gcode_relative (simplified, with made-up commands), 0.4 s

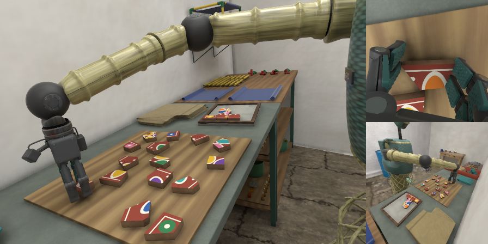R 821 235 39, 1 -1 -100, 85 -53 1, 72. Base. Camera 328 579 344, 41 -86 -31, -91 -38 -13

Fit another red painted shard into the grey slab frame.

G91 G1 X-8.1 Y-35.1 Z33.3 A0.0 B-0.1 C-4.0 S60.8
